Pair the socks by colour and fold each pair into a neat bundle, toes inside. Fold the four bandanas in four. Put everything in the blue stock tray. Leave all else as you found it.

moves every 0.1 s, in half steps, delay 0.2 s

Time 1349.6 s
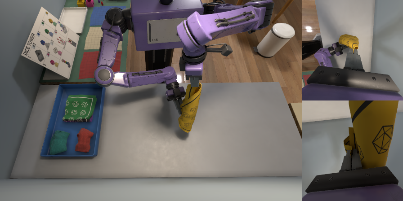C565 R540697321529521407595500530006e444666357 L541631325522597487480491402002e595602379

hold
hold
hold
hold
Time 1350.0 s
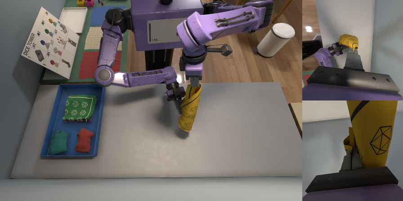C565 R540697321529521407595500530006e444666357 L541631325522597487480491402002e595602379

hold
hold
hold
hold
hold
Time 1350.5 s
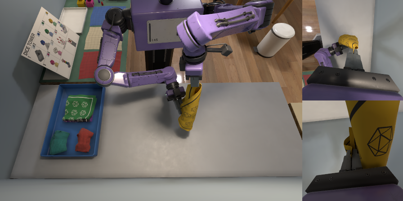C565 R540697321529521407595500530006e444666357 L541631325522597487480491402002e595602379

hold
hold
hold
hold
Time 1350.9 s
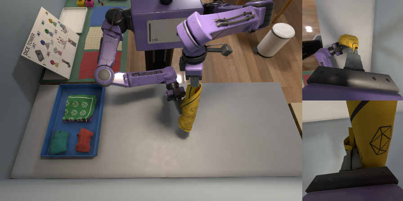C565 R540697321529521407595500530006e444666357 L541631325522597487480491402002e595602379

hold
hold
hold
hold
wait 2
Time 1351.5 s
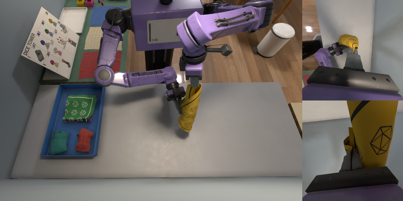C565 R540697321529521407595500530006e444666357 L541631325522597487480491402002e595602379

hold
hold
R500500500500500500505
hold
R500500500500500500505
